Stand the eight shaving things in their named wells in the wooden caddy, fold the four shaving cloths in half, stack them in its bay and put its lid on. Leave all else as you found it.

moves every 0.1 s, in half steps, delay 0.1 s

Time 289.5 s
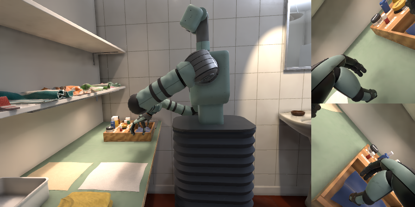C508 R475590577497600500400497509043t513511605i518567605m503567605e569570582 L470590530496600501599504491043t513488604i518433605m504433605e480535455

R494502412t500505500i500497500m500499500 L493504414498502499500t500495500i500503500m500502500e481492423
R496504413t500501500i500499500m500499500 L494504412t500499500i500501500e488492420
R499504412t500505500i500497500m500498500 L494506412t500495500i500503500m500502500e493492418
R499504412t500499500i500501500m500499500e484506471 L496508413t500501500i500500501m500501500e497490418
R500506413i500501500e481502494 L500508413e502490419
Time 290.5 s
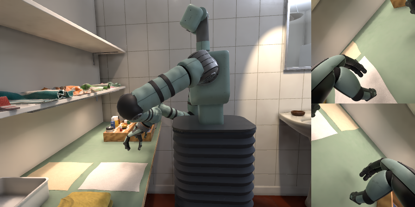C508 R474595529497600501401496510039t513513605i518566605m504565605e558575565 L469595482497600501599504490039t513486604i518435605m504434605e479530410

R506512416e453496490 L504512415500500500500e527474428
R506512416e462498470 L504512415e529470431
R506512416e475500450 L506512416e532468435
R505512418e482500442 L506512416e535468437
R506510416e483498440 L506512416e538466441
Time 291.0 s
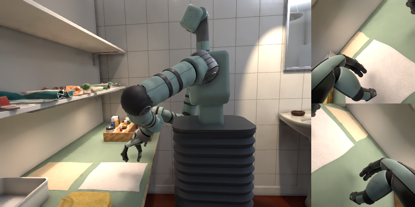C508 R475599505497600501401497510040t513513605i518566605m504565605e549575557 L470599458496600501599504489040t513487604i518435605m504434605e487522389

R506512416499500502500e481494444 L505512418e538466448
R505516425e468490459 L503516424e536472456
R504520436e456486476 L504520436e532480467
R504524452e458486486 L504524452
R503524470e464488494 L502524467
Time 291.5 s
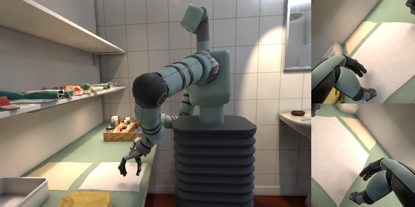C508 R476605483496600502401496510040t513513605i518566605m504565605e541573543 L471605436496600501599504489040t513487604i518435605m504434605e497514376

R504518481e473492499 L502518480
R501510489498500499500e482494499 L503510490
Re491496500 L504504497
hold
L502496501
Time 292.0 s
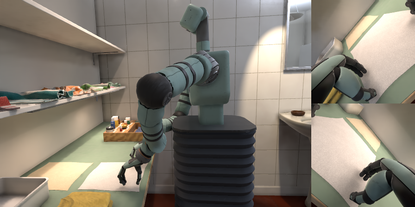C508 R476609478496600501401496511040t513513605i518566605m504565605e535571542 L471610430497600501599503490040t513487604i518435605m504434605e499515374

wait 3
R503498504 L501496503
L502496505
R503498504
hold
hold
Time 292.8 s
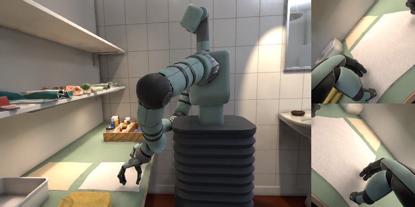C508 R476610478496600501401496510040t513513605i518566605m504565605e535571543 L471609431497600501599504490040t513487604i518435605m504434605e499515375

hold
R502500501 L502498501
Re487496507 L502500501
R501502503 L501504503
R499506502e483494506 L501506503
R499508502e482492508 L501508503
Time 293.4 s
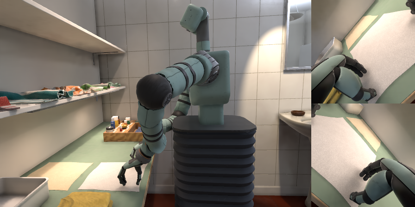C508 R476610478496600501401496510040t513513605i518566605m504565605e533570544 L471610431497600501599503490040t513487604i518435605m504434605e499516375

R501508503e484492507 L500508500
R502508501e485494506 L500506500
R502506501e486494504 L502504501
Re492496502 L503502502
hold
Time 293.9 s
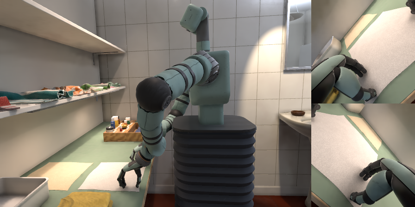C508 R476613478496600501401496510040t512513604i518566605m504565605e529568546 L471613431496600501599504490040t512486604i518435605m504434605e499517376

R502502501
Rt501499500 Lt501501500
R501502503
Lt501502501
hold
L502502501
hold
R502504501 Lt501502500
Rt501501500i500498500m500498500 L502504501t501500500i500502500m500502500
R501502503t501506500i500496500 Lt501495500i500503500
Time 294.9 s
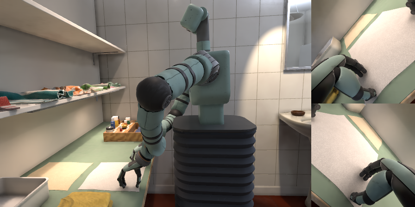C508 R476613478497600501401497510039t512514604i518565605m504565605e529568545 L471613431497600501599503490039t512486605i518435605m504434605e498517376

Rt501501500i500498500 Lt501499500i500502500
Rt501508500i500496500m500498500 Lt501493499i500504499m500502499
Rt501501500i500499500 L499502502t501498500i500501500m500502500
R498504503t501505500i500497500 Lt501494500i500503500
Rt502514497i500491498m500495499 Lt501501500i500500501
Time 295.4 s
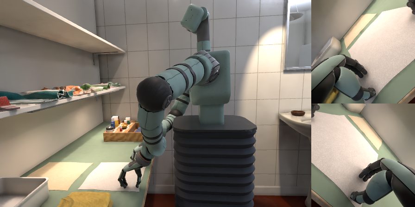C508 R476613478497600500401497510035t512515604i518561605m504562605e529568546 L471613431497600501599503490034t512485604i518438605m504437605e498517376

Rt501503500i500498500m500499500 Lt501492499i500504500m500502500
Rt501511499i500495499m500497500 L497504501t501497500i500501500m500502500
R496504503t501501500i500501500m500500501 Lt501493499i500504499
Rt501509499i500495499m500497500 L496502503t502483497i500509498m500505499
Rt501499501i500504501m500501500 Lt503474493i500514496m500507498
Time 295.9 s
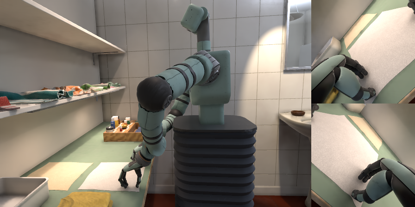C508 R476613478497600500401497510026t512519604i518556604m504559605e528568545 L471613431497600501599503490028t512482604i518443605m504440605e498517376

Rm500501500 Lt502478494m500507498
L497502501t501491498i500505499
Rt501502500i500501500m500499500 L500500500499500502500t499501501i500500501m500502500
R500504504t501506499i500496499 L500500500t499505503i500496502m500500501
Rt501503500i500499500 L500502500t498511503i500492502m500497501
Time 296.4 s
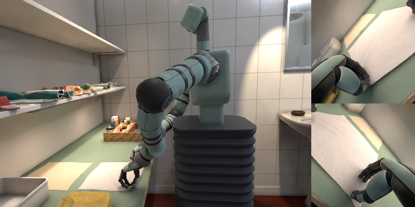C508 R476613478497600500401497510029t512517604i518559605m504560605e528568545 L470614431496600500599504489002t515464600i518453603m504446604e498518376

Rt501508499i500496500m500499500 Lt498515504i500490502m500495502
R498504503t502515497i500493499m500496499 Lt498515503i500490502
Rt502521494i499489497m500494498 L500504500t498515503i500491502m500495502
Rt500501500i500503500m500501500 Lt498515503i500493502
Rt500493502i500507501m500503501 Lt498516503i500494501m500495501
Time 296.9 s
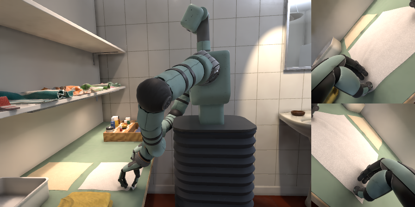C508 R476613478497600500401497510009t514531602i517551604m504555604e528568545 L470613431496600500599504489016t514472602i518444605m504444605e498518376

R501502503t499486503i500510502 Lt498516503i500494501
Rt499487503m500503502 L505506498t498516502m500497501
Rt499486502i500505501m500503501 Lt498517502
Rt499486502i501505501 Lt498518502i500502500
Rt499485502i501502501 Lt498519502
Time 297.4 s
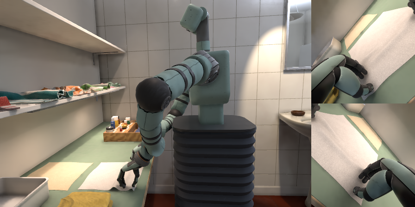C508 R475613478496600500401496510021t513525603i517560605m504558605e528568546 L470613431496600500599504489024t513475603i518438606m504440605e498518376

Rt499486502 Li500503500m499500501
Rt500486502m499502501 Lt498519501i500502499
Rt499486502i500500499 Lt498519501
Rt499486502 Lt498519501
Rt499486501i500499499 Lm500500499
